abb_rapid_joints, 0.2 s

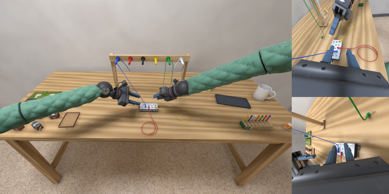R joints 107 21 -136 97 -132 -2 -74, 840 77 95, 30 71 -63, 38 -70 -61, 24. L joints 52 60 -64 114 92 -34 -50, 752 182 126, 37 -77 -52, -92 -22 -34, 40. Torso joints 674. Camera 148 21 645, 77 14 -62, 19 -98 0
T_ROB_R: MoveAbsJ [106.9,20.9,-135.7,97.5,-131.6,-1.9,-74.4], vmax, fine, tool0;
T_ROB_R: g_MoveTo 23.5;
T_ROB_L: MoveAbsJ [51.7,60.1,-63.6,114.0,92.3,-34.4,-49.9], vmax, fine, tool0;
T_ROB_L: g_MoveTo 39.9;
Set_torso [674.1];

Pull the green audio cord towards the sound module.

T_ROB_R: MoveAbsJ [97.1,26.7,-122.7,97.6,-141.9,19.0,-71.7], vmax, fine, tool0;
T_ROB_R: g_MoveTo 40.0;
T_ROB_L: MoveAbsJ [51.6,60.2,-63.6,113.9,92.5,-34.4,-50.2], vmax, fine, tool0;
